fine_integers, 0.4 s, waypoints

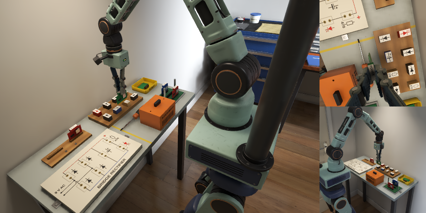R 516 -22 177, 2 0 -100, 100 1 2, 12. Base. Camera -75 551 655, 45 -67 -59, -85 -53 -4
51618,-2183,17653,22068,22246,225,1187,0,0,0

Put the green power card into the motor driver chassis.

47154,-16122,17647,22063,22235,125,6,-7,-6,0
